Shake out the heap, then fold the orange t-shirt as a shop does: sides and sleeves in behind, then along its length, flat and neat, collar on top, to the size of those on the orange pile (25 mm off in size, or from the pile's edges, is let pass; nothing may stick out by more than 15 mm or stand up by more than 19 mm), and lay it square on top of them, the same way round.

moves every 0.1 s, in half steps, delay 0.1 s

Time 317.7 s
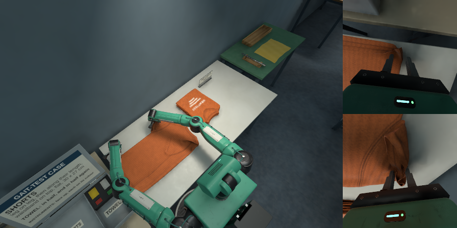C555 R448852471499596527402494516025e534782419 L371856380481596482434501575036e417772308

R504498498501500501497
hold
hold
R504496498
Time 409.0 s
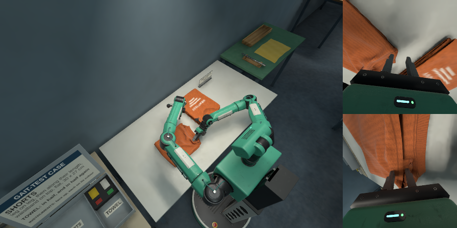C555 R531849420451574455557567548030e645794477 L503828466500600500521500598035e483761376

hold
hold
R500498497500500500490
R500498497500500500490
R500498497500500500490
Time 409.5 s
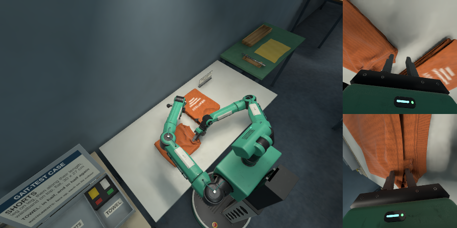C555 R531849420451574454557567548021e645795477 L503828466500600500521500598035e483761376

R500498497500500500494
hold
R500498497500500500497
hold
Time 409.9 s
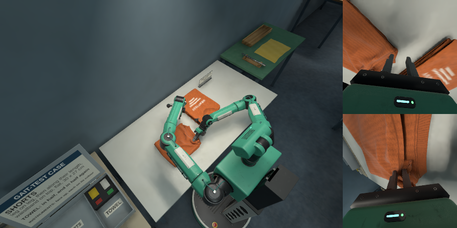C555 R531849420451574454557567548011e645795477 L503828466500600500521500598035e483761376

hold
R500500497500500500494
R500500497500500500494
R500498497
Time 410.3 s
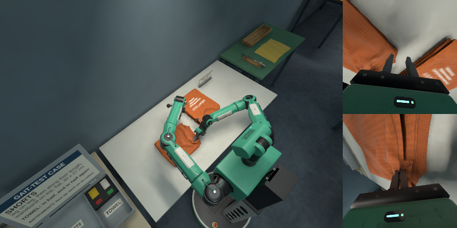C555 R531849420451574454557567547003e645795477 L503828466500600500521500598035e483761376

hold
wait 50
R504498498
R508498500501500501500
R511498502
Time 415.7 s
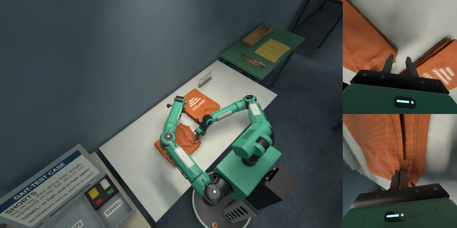C555 R532849421451574454557567548003e646794477 L503828466500600500521500598035e483761376

R513500504
R513500504
R510498501
hold
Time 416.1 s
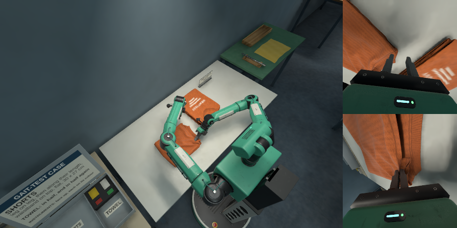C555 R535849422451574455557567548003e649794477 L503828466500600500521500598035e483761376

R501498499
hold
hold
R500498497501500499515
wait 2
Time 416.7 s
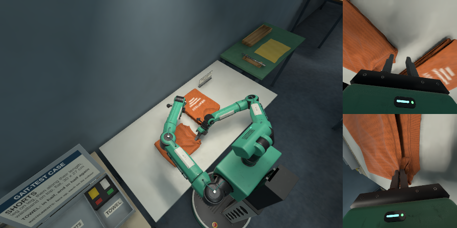C555 R535849422451575455557567548019e649794477 L503828466500600500521500598035e483761376

hold
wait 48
R503496500
R506494503
R507490507
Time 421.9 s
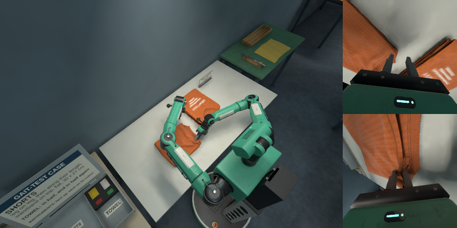C555 R536848423451575455557567548018e650793477 L503828466500600500521500598035e483761376

R510486510
R515482511
R517480511500500500522
R519476512504504493500
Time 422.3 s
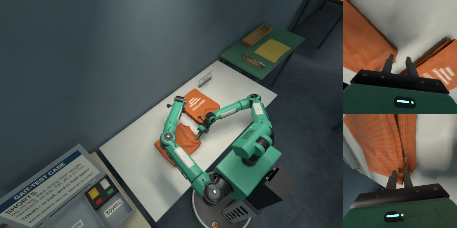C555 R539845425451575455557567548018e654791477 L503828466500600500521500598035e483761376

R520470513508510483500
R520466511509512478500
R520466505509514476500
R518470498510516474500
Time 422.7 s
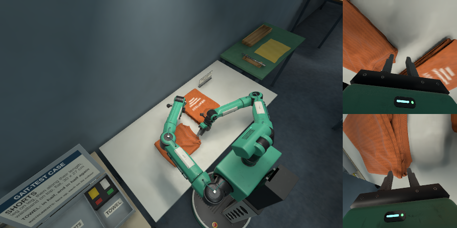C555 R543838428459584464571554546040e653785479 L503828466500600500521500598035e483761376

R514476491512516476500e462470511
R511478485512518476500
R507480484512520476500
R506482481513520477500
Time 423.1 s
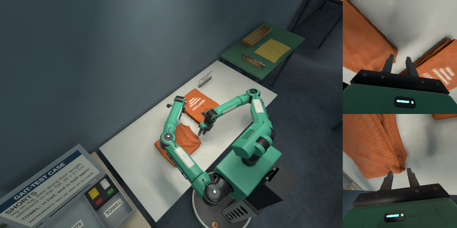C555 R546834426472593476585536539040e644779481 L503828466500600500521500598035e483761376

R508484480513520477500
R506488479513518477500
R505490477512518478500
R503496479511518480500
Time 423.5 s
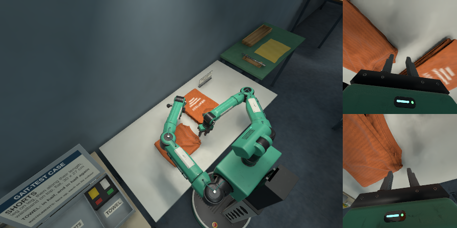C555 R547831422485598489595517527040e631776481 L503828466500600500521500598035e483761376

R502498480509518484500
R501500482509518487500
R499500483508516488500
R500500486507512490500
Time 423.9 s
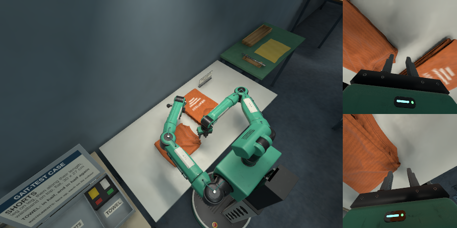C555 R548832418495600497599505515040e620775480 L503828466500600500521500598035e483761376

R498500487507510493500
R498500490504508496500
R501500493503506497500
hold
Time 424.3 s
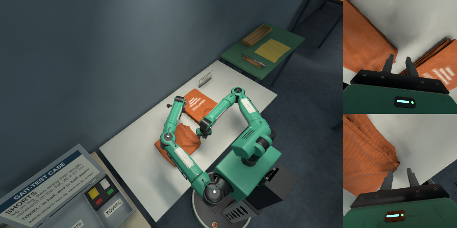C555 R547832417499600500600501509040e616774480 L503828466500600500521500598035e483761376

hold
hold
R497500497500500497500 L503502494503500500507
R496502499500500494500 L504506490506500500500
R494504497500500492500 L507512484510500498500
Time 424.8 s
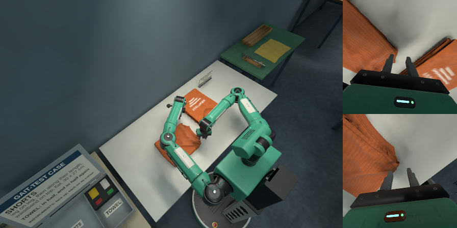C555 R547832417501600500600499508040e614774479 L503829466500600501521499598042e482762375

R494508497501500487500 L509518481514500497500
R493512499502500483500 L512526478515500495500
R490516499502500483500 L511532480517500497500
R493522499502500480500e460502487 L509536481520500496500
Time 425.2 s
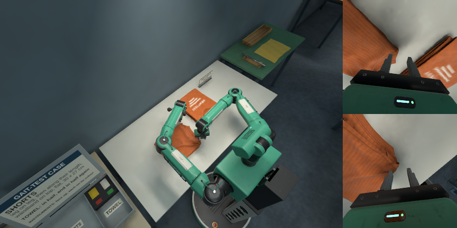C555 R546835417511599501599489508040e608775477 L505834462502599511521488597042e474765368

R496526499502500480500 L508536486521500495500
R496532499502498486500 L505540488515500495500
R497538497501498493500 L501542493
R497540497 L500544494
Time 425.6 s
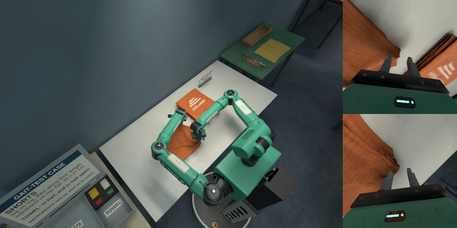C555 R544842417524597502597476509040e602778475 L506843459505597523520476595042e469770363

R497540497 L501542496
R500534497 L500534494
R500528497 L500528494e504512501
R500520497 L500520497
